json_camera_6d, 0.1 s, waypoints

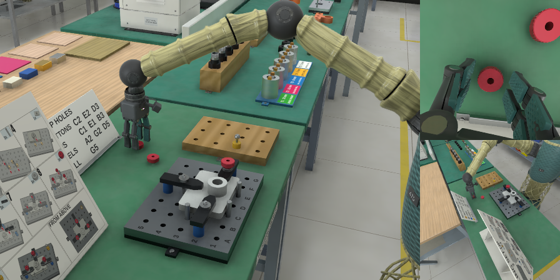R -239 -2 1611, -2 88 48, -46 42 -78, 54. Base. Camera 815, 3 -88 -48
{"arm": {"position": [-0.239, -0.002, 1.611], "rotation": [0.889, 0.237, -0.391, -0.457, 0.420, -0.784], "gripper": 0.054}, "base": [0.000, 0.000, 0.000]}

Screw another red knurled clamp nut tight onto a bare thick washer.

{"arm": {"position": [-0.239, 0.008, 1.615], "rotation": [0.889, 0.238, -0.392, -0.458, 0.414, -0.786], "gripper": 0.054}, "base": [0.000, 0.000, 0.000]}
